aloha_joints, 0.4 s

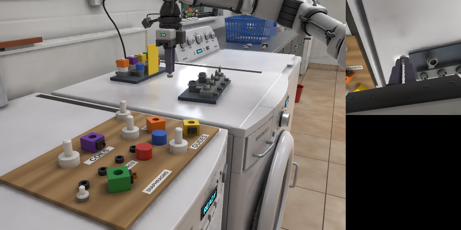R joints 57 104 -83 86 -76 98 24, 782 -115 108, 0 0 -100, 14 -99 0, 7. Torso joints 688. Base. Camera 342 712 317, 43 -83 -36, -89 -46 0
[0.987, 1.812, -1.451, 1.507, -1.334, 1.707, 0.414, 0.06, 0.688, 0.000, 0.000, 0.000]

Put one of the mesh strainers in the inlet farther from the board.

[1.118, 1.787, -1.443, 1.406, -1.378, 1.735, 0.182, 0.00, 0.688, 0.000, 0.000, 0.000]
